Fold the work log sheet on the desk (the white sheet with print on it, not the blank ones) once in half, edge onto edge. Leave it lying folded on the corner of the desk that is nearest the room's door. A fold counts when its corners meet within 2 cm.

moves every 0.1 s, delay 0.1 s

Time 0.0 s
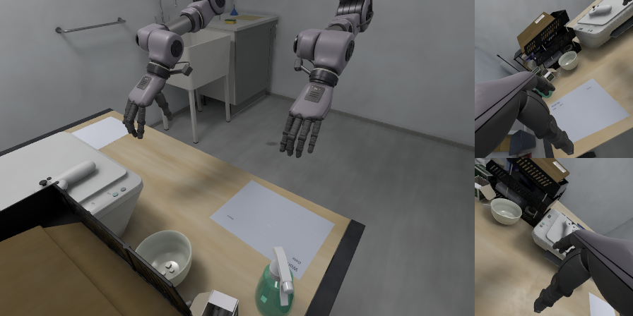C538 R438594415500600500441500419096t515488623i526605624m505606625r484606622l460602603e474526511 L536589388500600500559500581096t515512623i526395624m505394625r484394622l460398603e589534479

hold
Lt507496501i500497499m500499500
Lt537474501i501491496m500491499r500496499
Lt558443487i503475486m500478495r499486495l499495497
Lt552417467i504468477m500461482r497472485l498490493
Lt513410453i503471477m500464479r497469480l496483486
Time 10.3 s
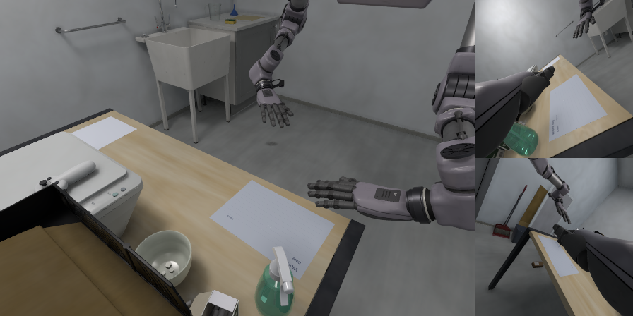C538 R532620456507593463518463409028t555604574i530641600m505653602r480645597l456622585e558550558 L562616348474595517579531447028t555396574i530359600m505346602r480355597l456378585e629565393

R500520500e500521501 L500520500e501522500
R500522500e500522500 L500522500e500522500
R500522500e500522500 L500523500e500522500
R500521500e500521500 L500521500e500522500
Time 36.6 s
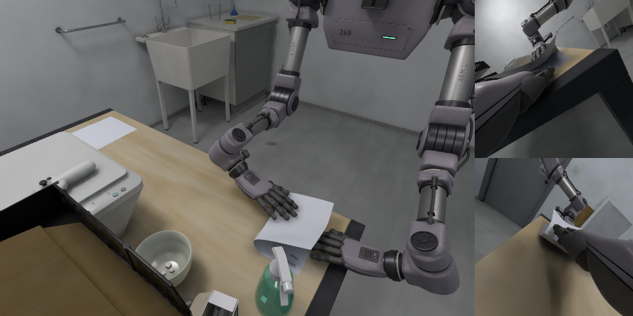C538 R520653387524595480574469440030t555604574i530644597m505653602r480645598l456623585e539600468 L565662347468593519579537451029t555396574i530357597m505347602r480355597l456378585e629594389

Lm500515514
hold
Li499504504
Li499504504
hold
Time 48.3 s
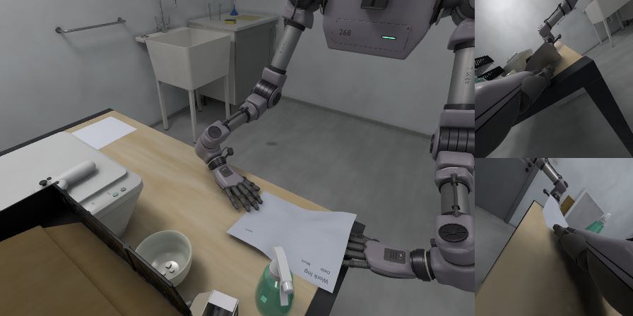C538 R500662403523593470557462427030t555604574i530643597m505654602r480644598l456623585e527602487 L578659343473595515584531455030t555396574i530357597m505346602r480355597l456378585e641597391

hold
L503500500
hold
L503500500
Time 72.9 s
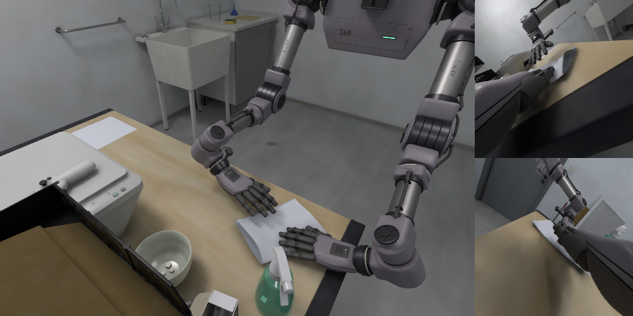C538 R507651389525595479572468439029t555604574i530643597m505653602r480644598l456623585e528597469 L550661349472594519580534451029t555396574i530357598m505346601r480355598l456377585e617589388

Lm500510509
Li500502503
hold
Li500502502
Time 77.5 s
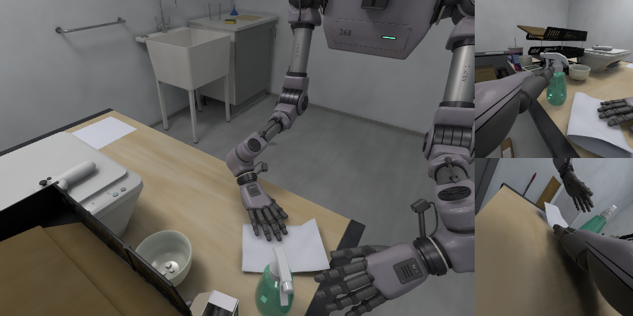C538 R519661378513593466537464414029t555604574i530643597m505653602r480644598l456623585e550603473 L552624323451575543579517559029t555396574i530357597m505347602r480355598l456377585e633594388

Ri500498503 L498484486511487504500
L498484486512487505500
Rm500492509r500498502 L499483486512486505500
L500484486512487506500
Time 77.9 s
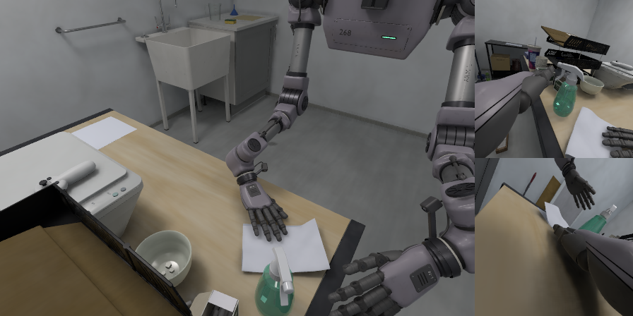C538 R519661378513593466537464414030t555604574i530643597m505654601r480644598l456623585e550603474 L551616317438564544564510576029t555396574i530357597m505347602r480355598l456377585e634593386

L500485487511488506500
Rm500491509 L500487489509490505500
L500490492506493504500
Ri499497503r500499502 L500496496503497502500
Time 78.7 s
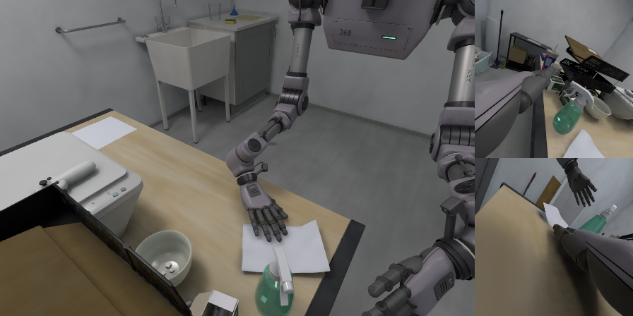C538 R519661378513593466537464414030t555604574i530643597m505654601r480645598l456623585e550603473 L550608310424550541547500588029t555396574i530357597m505347602r480355598l456377585e635593385

Rm500490509 Lt505503501i500502502
Lt520522513i499511511m500508507r500503503
Ri499496503 Lt521551532i498521519m500523517r501511510l501503504
Rm500490510 Lt497579545i497528521m500538521r502521516l502510510
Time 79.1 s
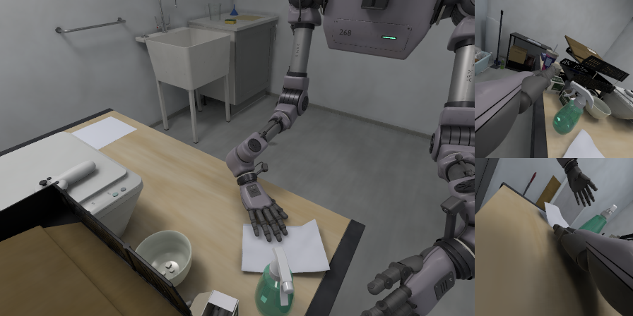C538 R519661377513593467537464414030t555604574i530643597m505654601r480644598l456623585e550603473 L550608311424550541547500588031t561400576i530360600m505348603r480356598l456377585e635593385

Rr500499501 Lt453592539i497527517m500535515r503527518l504517516
Lt441572521m500525508l503514512
Ri499496504 Lt458536505i499510504m500512502r502515507
Rm500490511 Lt484518497m500505501r501511504l501506504
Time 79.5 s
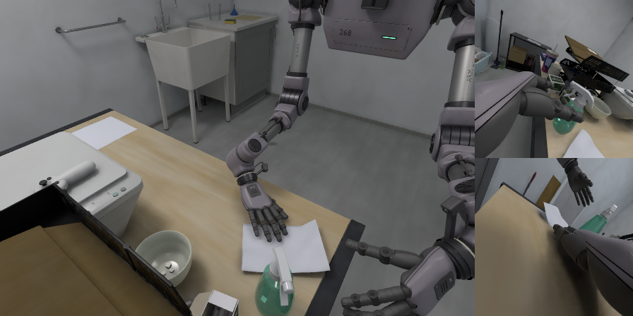C538 R519661377513593467537464414029t555604574i530643596m505654601r480644598l456623585e550603473 L550608311424550541547500588090t537495626i526390623m505388624r483382618l459391599e635593385

Ri499496505 Lt492507498l501503502
hold
hold
Ri499497504 Lr500501500
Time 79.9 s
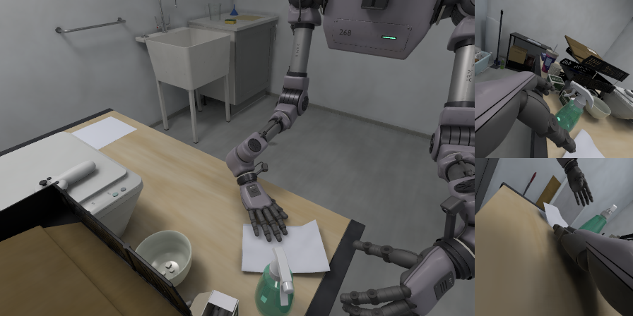C538 R519661378513593467537464414029t555604574i530643597m505654601r480644598l456623585e550603473 L550608311424550541547500588096t517512623i526395624m505393625r484393621l460398603e635593385

Rr500500501
L499498501499501499500t500497501i499507501m500503500r500504500l500502501
Ri499497504m500489511 L498493501495504497500t500495501m500505500r501506500l501503502
Rr500501499 L495487501491507496500m500505500
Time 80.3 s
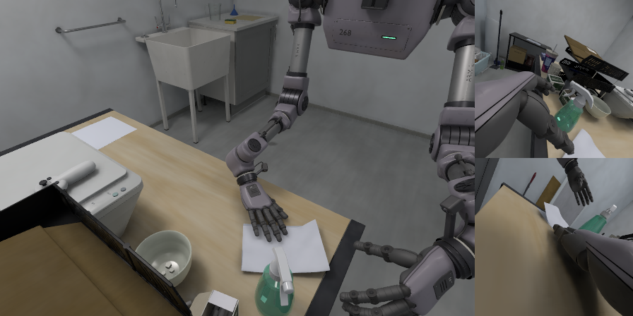C538 R519661378513593467537464414030t555604574i530643597m505654601r480645598l456623585e550603473 L550608311425551541548501587096t515511623i526398625m505395625r484396622l461399604e635593385

Rr500502498 L493483501488510495500t499496501m500505500r500504500
Rr500502497 L491482501487512494500t499496501i500502501m500501500l501503501
Ri499497503r500501498 L491483501486513493500t500491502i500504501m500502500r500502500
L490485502486512493500t500499500i500500501m500501500
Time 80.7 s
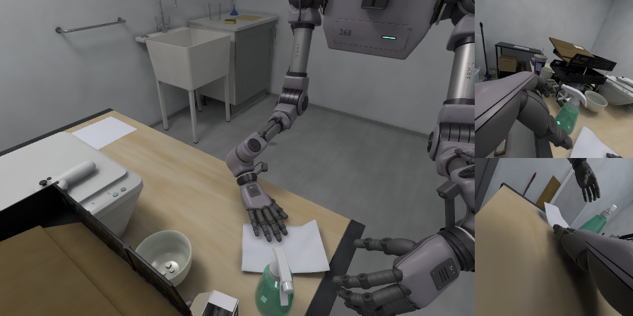C538 R519661378513593467537464414030t555604574i530643597m505654601r480645597l456623585e550603473 L547601311435564542561511578089t515505625i525402625m505400625r485401621l462404606e631589382

Rr500501498 L489487504486512494500t500496500i500502500m500502500
Rm500488512 L488489504486512494500t500492501i500505500m500503500
L488492504486512493500t500486502i499508501m500505501
L487494504486512493500t500505499i500496499m500500501
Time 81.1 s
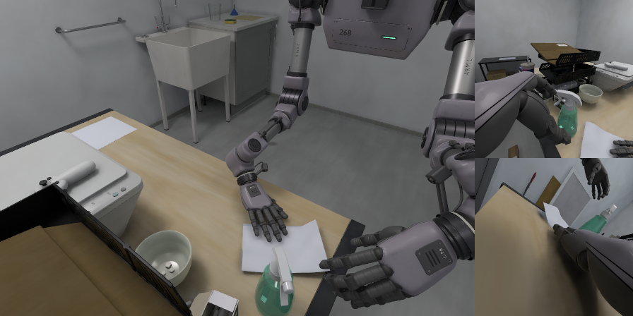C538 R519661378513593466537464414029t555604574i530643597m505654602r480644598l456623585e550603473 L543596312449577537575519563078t515498626i525407626m505402625r485401621l462407608e623585379

L486494505486513493500m500499500
Rr500501497 L484494505486513493500
Rr500501496 L483495506486512494500m500499499
L482496507486512494500
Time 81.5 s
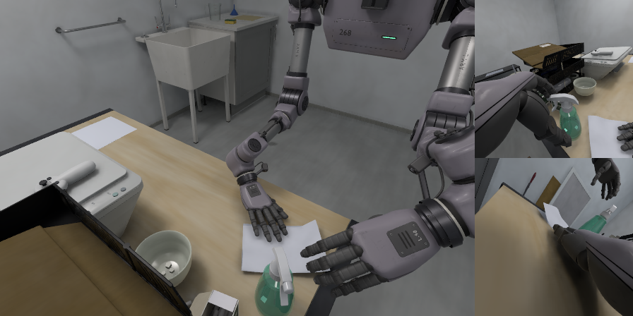C538 R519661378513593466537464414029t555604574i530643597m505653602r480644598l456623585e550603473 L537594313463589528587522544087t515504625i525402625m505402626r485401621l462407608e614580378

Rr500503495 L482497507486512493500
Ri500498502r500501500 L482497507486512493500
Rr500499502 L482498508486512494500
L483499508486512494500
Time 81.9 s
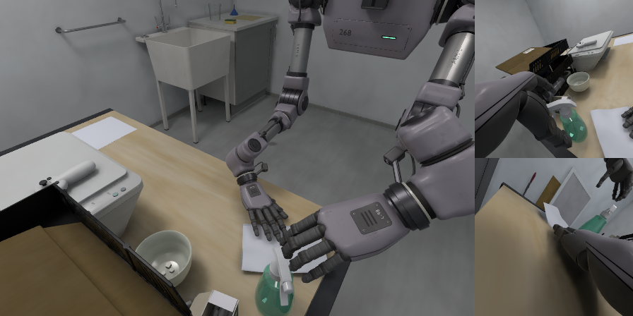C538 R519661378513593466537464414029t555604574i530643597m505654602r480647594l456623585e550603473 L530593315476596515595520524088t515505624i525402625m505402625r485401621l462407608e604575379

L483500508486512493500
L484501508486512493500
L484502508486512494500
L485503508487511494500
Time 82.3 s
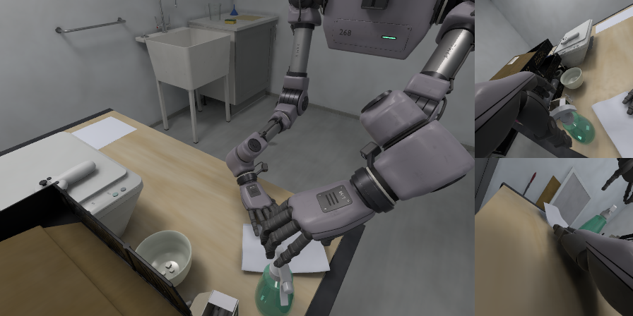C538 R519661378513593466537464414030t555604574i530643597m505654602r480644597l456623585e550603473 L523593318486599499599514503088t515505624i525402625m505402625r485401621l462407608e596570382

L488503507488510495500
Rm500487512 L492503505492507496500
L496502503496503498500
L499501501
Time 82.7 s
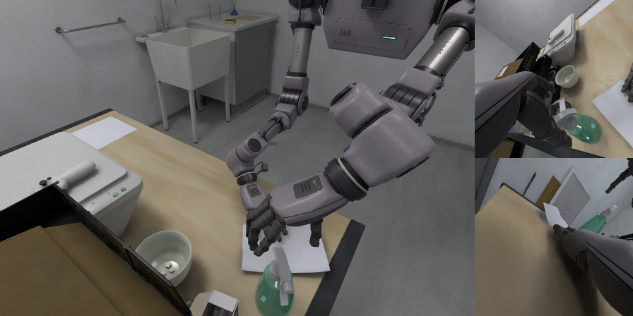C538 R519661378513593466537464414030t555604574i530643597m505654601r480644597l456623585e550603473 L518595320492599486599507489088t515505624i525402625m505402625r485401621l462407608e590568385

hold
hold
hold
L500507498t500499500i500502500m500501500r500501500l500502501
Ri500499502 L500515495t500496500i499506500m500504500r500505500l501505502
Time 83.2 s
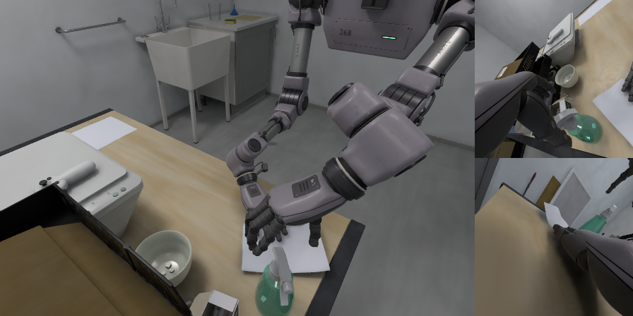C538 R519661377513593467537464414029t555604574i530643597m505654601r480644597l456623585e550603473 L518595320492599485599507489088t515505624i525402625m505402625r485401621l462407608e589568386

L500522494t500493500i499509500m500508500r501508500l501505502
L500525494t500490500i499510500m500510500r501510500l501505501
Rm500487513 L499527495t500489500m500511500r501511500l501505500
L499526495t500495500i499506500m500505500r501506500l501504500
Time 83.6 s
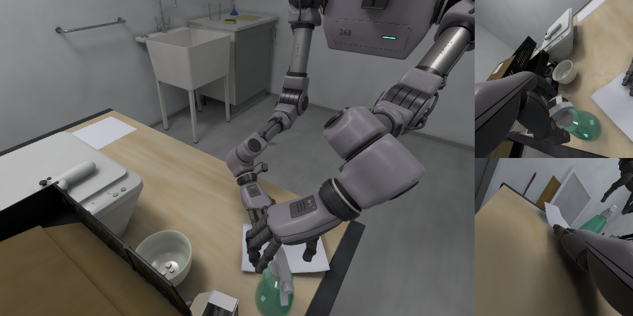C538 R519661378513593467537464414030t555604574i530643597m505654601r480644597l456623585e550603473 L518604317492599485599507489070t515497625i524412625m505410625r485411621l464414610e591567384

Ri500499501 L498524497t500496500i500504500m500505500r500505500
L499518498t500501500i500501500m500501500
Rm500486513 L499511499t500495500i500503500m500502500
Ri499498502 Lt500499500i500501500
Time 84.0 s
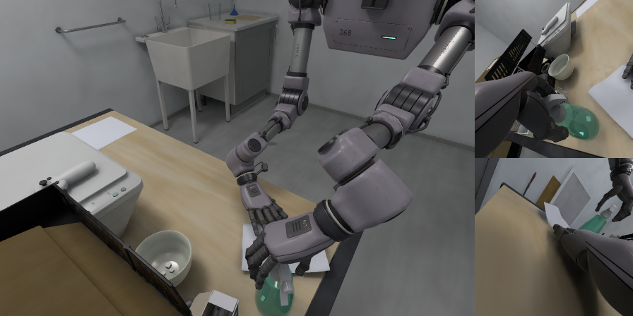C538 R519661378513593467537464414030t555604574i530644597m505654601r480644597l456623585e550603473 L517613316492599485599507489061t515492625i524416625m505416625r486417621l464417610e591566383

hold
Lt500494500i500504500m500503500
Lt500499500i500500501m500501500
Rm500486513 Li500499500
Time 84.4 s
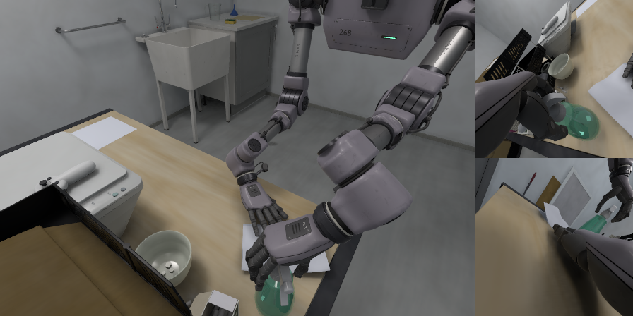C538 R519661377513593466537464414029t555604574i530643597m505653602r480644597l456623585e550603473 L517613315492599485599507489055t515488625i524419625m505418625r486417621l464417610e591566383

Li500498500
hold
Lt500499500i500501500m500501500r500501500
L502499501t500496500i500505500m500505500r500505500l501504500
Ri500499501 L503498501t500492500i499508500m500508500r501508500l501507500
Lt500490500i499510500m500510500r501510500l502510500
Lt500489500i499511500m500511500r501511500l502510500
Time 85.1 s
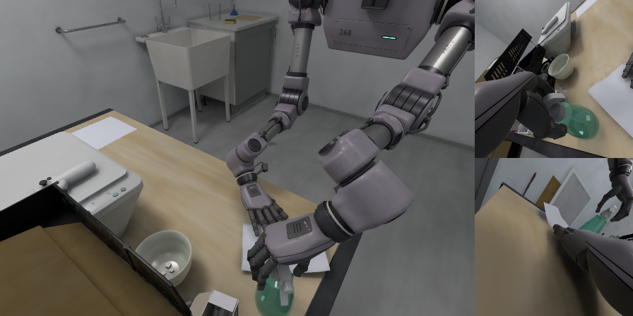C538 R519661377513593466537464414029t555604574i530643597m505653602r480644597l456623585e550603473 L518613315492599485599507489049t515486625i523422625m505422625r486421621l465420610e591567383

Lt500489500i499511500m500510500r501511500l502510500
Rm500486514 Lt500495500i500505500m500505500r500505500l501504500
Lt500499499i500501499m500500499r500505500l501504500
Lt501492498i500503499m500501499l501504500
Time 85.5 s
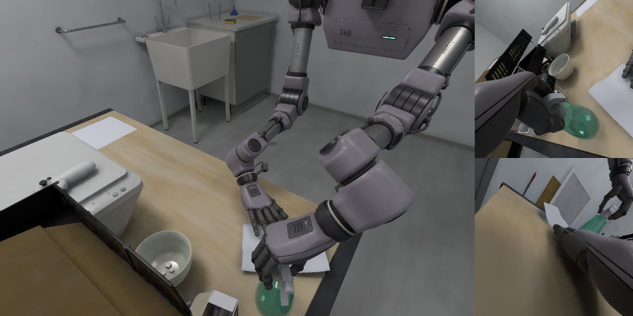C538 R519661377513593466537464414029t555604574i530643597m505654602r480644597l456623585e550603473 L518612315491599485599507489031t515477625i522431626m505431626r487434622l467432610e591567383

Lt501485496i499507498m500503498
Lt501483496i499509498m500505499
Lt501485497m500506499
Lt501490498i499507499m500505499r500501500l500501500
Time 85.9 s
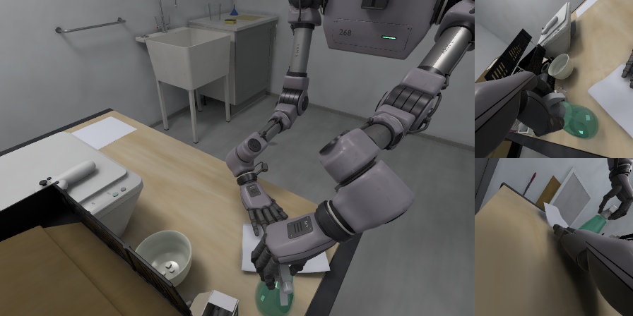C538 R519661378513593466537464414030t555604574i530643597m505654602r480644597l456623585e550603473 L518613315492599485599507489029t515475624i522431625m505430625r488436622l468435610e591567383

hold
hold
hold
hold
Rm500485514 L501496500
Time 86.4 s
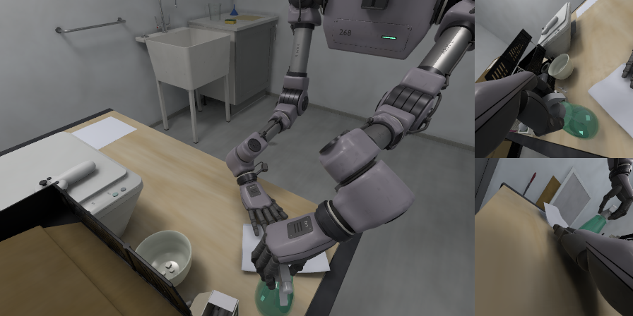C538 R519661378513593466537464414030t555604574i530643597m505654602r480644597l456623585e550603473 L518612315491599485599507489029t515475624i522431626m505430626r488437621l468436610e591567383

L501491500
L500486500t502488497i499508498
L499482500
L500481501t502487497m500506498
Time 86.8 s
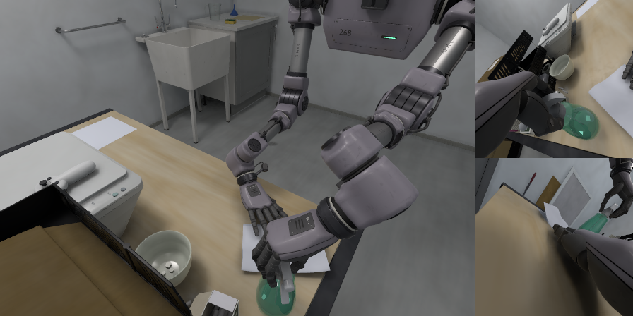C538 R519661378513593466537464414029t555604574i530643597m505654602r480644597l456623585e550603473 L518610315492599485599507490029t515475624i522431626m505430626r488437621l468436610e591567383

Rm500485513 L500483501t501485496i499509497
L500490501t501484496i499510497
hold
Ri499500500 Li499509498m500506498
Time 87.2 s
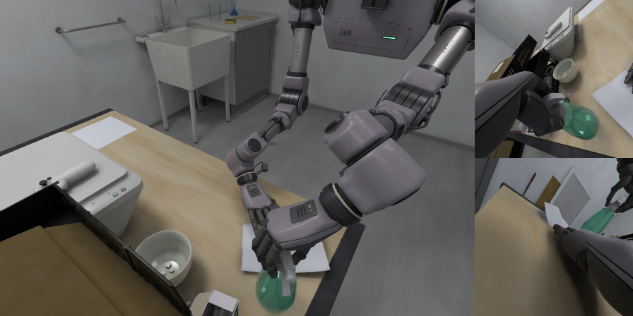C538 R519661377513593466537464414029t555604574i530643597m505653602r480644597l456623585e550603473 L518603315491599485599507489029t515475624i522432625m505431625r488437621l468436610e591566383

hold
hold
hold
R501506494 L502500503
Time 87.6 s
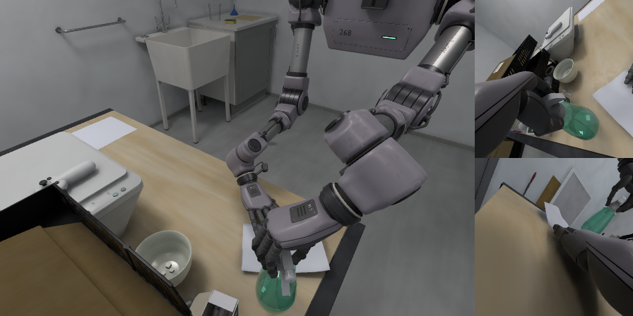C538 R519661377513593467537464414029t555604574i530643597m505654601r480644597l456623585e550603473 L518603315492599485599507489029t515475624i522432625m505431625r488437621l468436610e590566383

R501506485m500485514 L505500507
R501506481 L507500511
R501506482m500485515 L509499513
R501506485 L510500516
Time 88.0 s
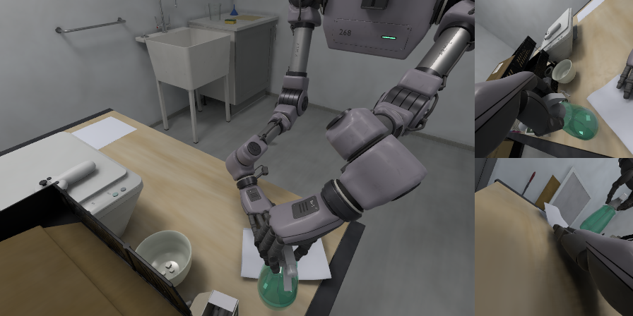C538 R519661372513593466537464414029t555604574i530643597m505653601r480644597l456623585e549602469 L519603318491598485599507489029t515475624i522432625m505431625r488437621l468436610e591569385

R501505489 L510500516
R501505492 L508501512
R501506495 L505503508
L502507504
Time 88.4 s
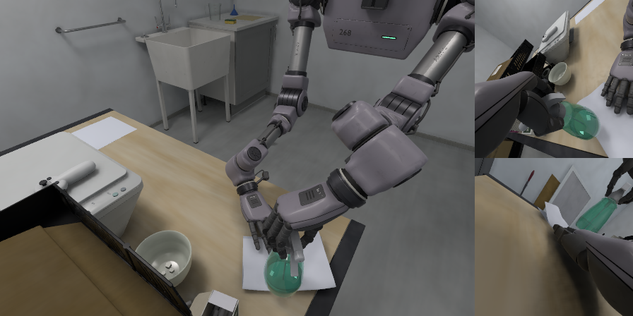C538 R519661367513593466537464414029t555604574i530643597m505654602r480644597l456623585e547600463 L523603324491598485599507490029t515475624i522432625m505431625r488437621l468436610e593576391

L501512502
L501514500
L501513500
R501505501 L501510500
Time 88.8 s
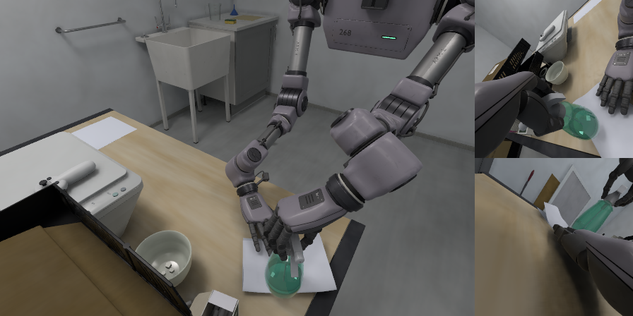C538 R519661366513593466537464414029t555604574i530643597m505654602r480644597l456623585e547599463 L524608325492599485599507489029t515475624i522432625m505431625r488437621l468436610e594578392

R501503502m500484514 L500509500
R501499502 L500507500
R501497502 L500504500
R501497504 L500502501
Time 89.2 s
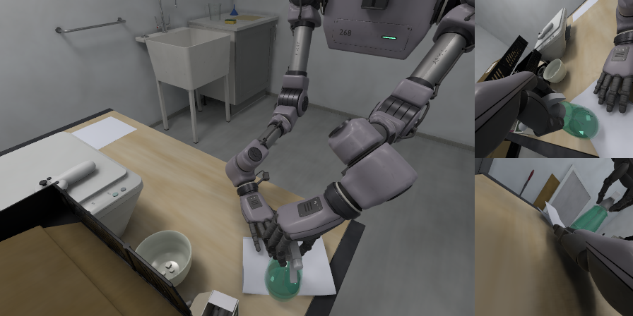C538 R519660366513593467537464414028t555604574i530643597m505651604r480644597l456623585e547599463 L524612325492599485599507489029t515475624i522432625m505431625r488437621l468436610e594578393

R500497504m500489509 L500502501t503484496
R500497504m500492507
R500496505m500494505
R501492508m500496503
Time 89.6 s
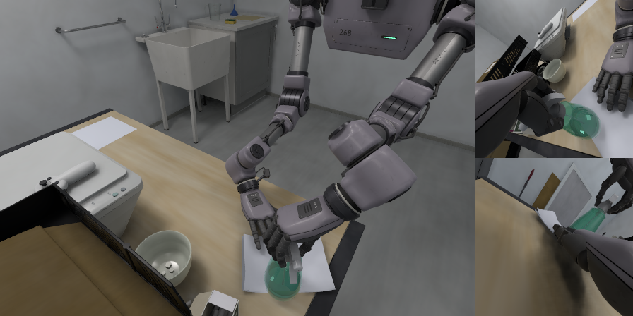C538 R519658366513594468537466413025t555604574i530643597m505645610r480644597l456623585e549599463 L524612325492599485599507489029t515475624i522432625m505431625r488437621l468436610e595578393

R501487510m500499501
R501481512m500505496
R501479513m500509493
R501486510m500509492
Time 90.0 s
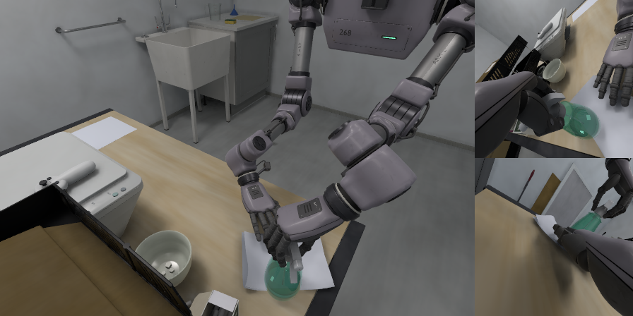C538 R520653370512595470537467413024t555604574i530643597m505643611r480644597l456623585e552601466 L524612325492599485599507489029t515475624i522431625m505431625r488437621l468436610e595578393

Rm500507493
hold
hold
hold
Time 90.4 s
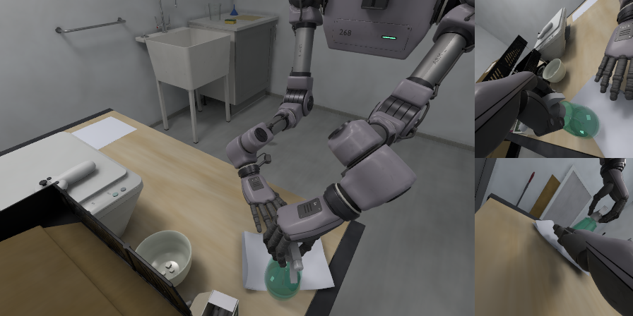C538 R520649373512595470537467413029t555604574i530643597m505653603r480644597l456623585e553602468 L524612325492599485599507489029t515475624i522431625m505431625r488437621l468436610e595578393

hold
R500500498
hold
hold
